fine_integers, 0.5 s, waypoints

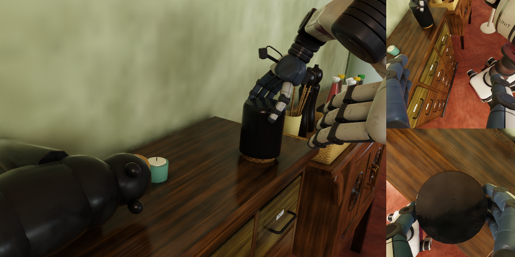R 370 -522 136, 46 0 -89, 2 -100 1, 104, tips 0 -60 146, 23 58 147, 0 61 147, -23 59 147. L 418 20 260, -27 -73 -63, -83 51 -23, 126, tips 0 76 145, 23 -74 147, 0 -74 147, -23 -74 147. Camera 693 370 420, -14 -93 -35, -99 13 4
37030,-52172,13582,30493,337,7481,10389,0,-6048,14599,2303,5819,14731,0,6111,14674,-2303,5902,14728,41760,2008,26006,10483,-21405,7799,12610,0,7574,14486,2303,-7410,14653,0,-7410,14653,-2303,-7410,14653

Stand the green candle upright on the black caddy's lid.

37030,-52245,13537,30508,324,7492,12610,0,-7429,14553,2303,10254,12855,0,7311,14674,-2303,10243,12950,41763,1966,26008,10484,-21406,7796,12610,0,7574,14486,2303,-7410,14653,0,-7410,14653,-2303,-7410,14653
